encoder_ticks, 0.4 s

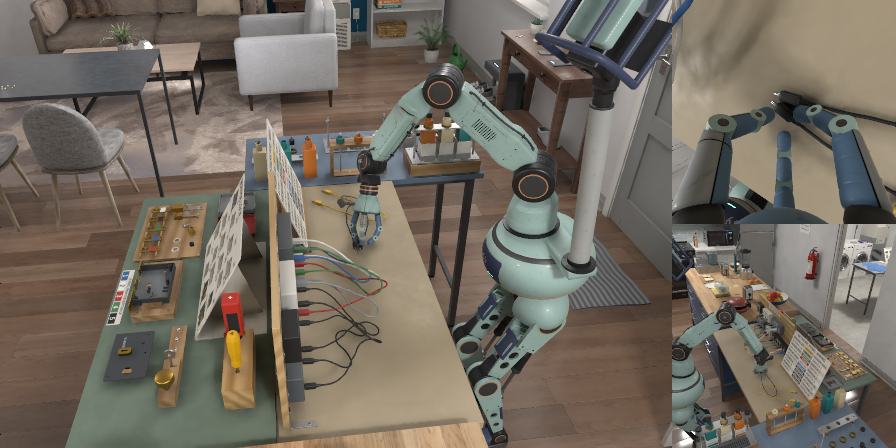R joints 26 37 107 -132 -44 -135, 464 -104 884, 17 44 -88, -30 -83 -47, 26, tips 0 -21 146, 18 11 147, -19 11 146. Torso joints 293. Base. Camera 701 1352 1965, -8 -82 -57, -99 11 -2
2342,2474,3260,546,1551,508,26,0,-21,146,18,11,147,-19,11,146,293,0,0,2048

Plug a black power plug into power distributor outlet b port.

2336,2472,3276,559,1564,496,27,0,-21,146,18,11,147,-19,11,146,293,0,0,2048
